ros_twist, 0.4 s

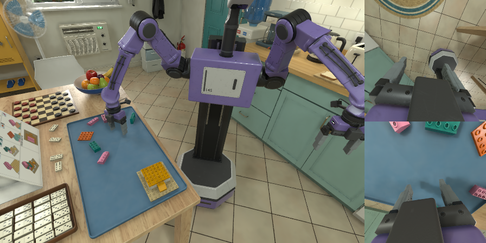R 323 -502 57, 1 1 -100, -26 -96 -1, 71. L 442 407 240, 0 0 -100, 0 -100 0, 94. Base. Camera 1012 -56 720, -78 -12 -62, -18 98 3

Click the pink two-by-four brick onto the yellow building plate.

right_twist: {linear: {x: -0.173, y: -0.211, z: -0.001}, angular: {x: 0.00, y: 0.00, z: -0.78}}
right_gripper: {position: 0.071}
left_twist: {linear: {x: 0.000, y: 0.000, z: 0.000}, angular: {x: 0.00, y: 0.00, z: 0.00}}
left_gripper: {position: 0.094}
cmd_vel: {linear: {x: 0.000, y: 0.000}, angular: {z: 0.000}}
